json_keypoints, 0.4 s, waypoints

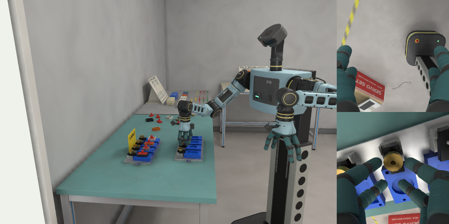R 520 -177 60, 0 -1 -100, -73 -69 0, 31, tips 19 -23 131, 19 24 131, -19 15 130, -19 -16 129. L 373 400 199, 0 0 -100, 0 -100 0, 112, tips 19 66 131, 19 -66 131, -19 -66 131, -19 66 131. Base. Camera 1130 1126 621, -35 -90 -25, -93 37 -3
{"right": {"points": [519.4, -176.1, 180.2, 538.4, -159.6, 60.1, 501.6, -194.5, 60.2], "thumb": [19.0, -22.8, 131.5], "index": [18.6, 24.0, 131.3], "middle": [-18.6, 15.4, 129.8], "ring": [-18.6, -16.2, 129.5]}, "left": {"points": [372.8, 400.3, 318.7, 372.7, 334.4, 198.8, 372.5, 466.1, 198.7], "thumb": [18.6, 66.1, 131.0], "index": [18.6, -66.1, 131.0], "middle": [-18.6, -66.1, 131.0], "ring": [-18.6, 66.1, 131.0]}, "base": [0.0, 0.0, 0.000]}

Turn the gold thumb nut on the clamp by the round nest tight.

{"right": {"points": [517.8, -179.9, 180.6, 532.7, -159.5, 60.5, 504.1, -202.0, 60.7], "thumb": [19.0, -23.6, 131.5], "index": [18.6, 23.2, 131.3], "middle": [-18.6, 23.6, 131.2], "ring": [-18.6, -23.2, 130.5]}, "left": {"points": [373.0, 400.1, 318.7, 372.8, 334.3, 198.6, 372.6, 466.0, 198.8]}, "base": [0.1, -0.1, 0.000]}
